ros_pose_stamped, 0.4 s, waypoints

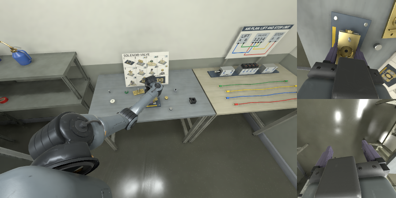R 330 -457 162, 0 0 -100, 0 -100 0, 94. L 447 602 47, 1 1 -100, 32 95 1, 52. Base. Head 66 52. Camera 191 69 799, 25 57 -78, 91 -41 0
right_pose: {position: {x: 0.3298, y: -0.4568, z: 0.1622}, orientation: {x: 1.000, y: 0.000, z: 0.000, w: 0.000}}
right_gripper: {position: 0.0940}
left_pose: {position: {x: 0.4473, y: 0.6016, z: 0.0474}, orientation: {x: 0.160, y: 0.987, z: 0.004, w: 0.002}}
left_gripper: {position: 0.0519}
base: {forward: 0.0000, left: 0.0000, turn_left: 0.000}
head: {pan: 1.151, tilt: 0.902}

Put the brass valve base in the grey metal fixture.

right_pose: {position: {x: 0.3300, y: -0.4568, z: 0.1622}, orientation: {x: 1.000, y: 0.000, z: 0.000, w: 0.000}}
left_pose: {position: {x: 0.4462, y: 0.6023, z: 0.0452}, orientation: {x: 0.167, y: 0.986, z: 0.001, w: -0.002}}
left_gripper: {position: 0.0410}
base: {forward: 0.0001, left: 0.0001, turn_left: -0.001}
